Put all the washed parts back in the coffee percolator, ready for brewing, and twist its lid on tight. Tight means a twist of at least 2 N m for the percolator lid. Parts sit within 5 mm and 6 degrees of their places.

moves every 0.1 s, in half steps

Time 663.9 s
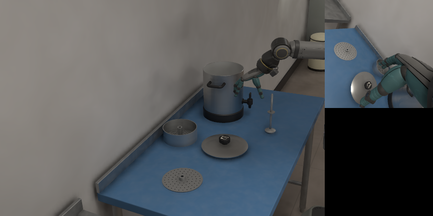C527 R572679616500600500406500535080t513490603i518589604m503590605e675645610

R500500502
R500494502
R500480502e500482500
R500460504e500464500
R500442504e498446502
R500432504e498440502
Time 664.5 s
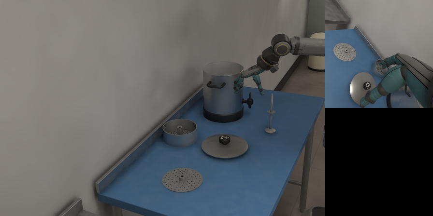C527 R572675617500600500406500535080t513490603i518589604m503590605e675641610

R500432502e498440502
R498442502e500442500
R500462502e500454496
Re502470496
hold
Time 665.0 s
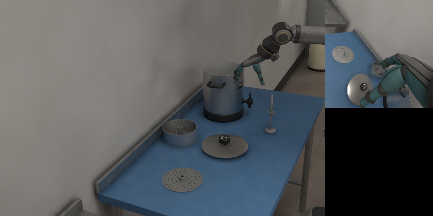C527 R572665617500600500406500535080t513490603i518589604m503590605e675631610

hold
hold
hold
R502504518t500504501i500496501m500496500
R505510536500498500500t500510501i500490501m500490500
R511530564500492500500t500511501i500488501m500488500
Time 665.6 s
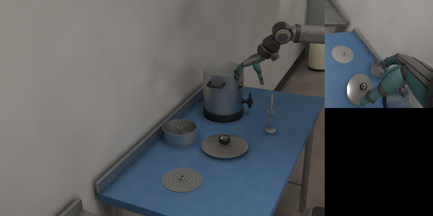C527 R573666618500600500406500535078t513494604i518584605m503585605e676630610

R516548588500486500500t500513500i500488500m500488500
R522566608500476500500t500511500i500489500m500488500
R529574619500468500500t500511500i500489500m500488500
R535578625500460500500t500513500i500489500m500488500
R541576627500458500500t500512500i500488500m500488500
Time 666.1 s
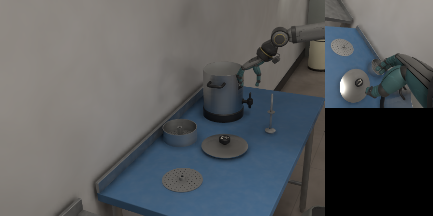C527 R576677637500600500402500520042t513512605i518566606m503566605e679621620

R549574627500456500500t500510500i500494500m500489500
R557570627500456500500t500503500i500494500m500495500
R567564623500456500500t500503500i500496500m500496500
R577558618500456500500t500502499i500496499
R588550610500456500500t501511497i500492497m500495498
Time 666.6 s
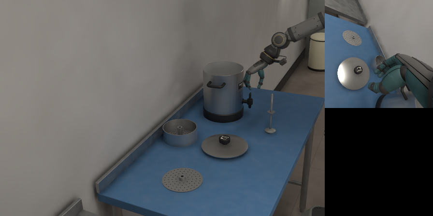C527 R587690661500600499400500492022t513521605i518556605m503556605e682611647

R598544606502458500500t500501500i500499500m500499500
R604538598502460500500t500506499i500496499m500498499
R604534590500464500500t501510497i500494498m500497499
R590528574500474500500t500498501i500503501m500502501
R571520556500484500500m500503501
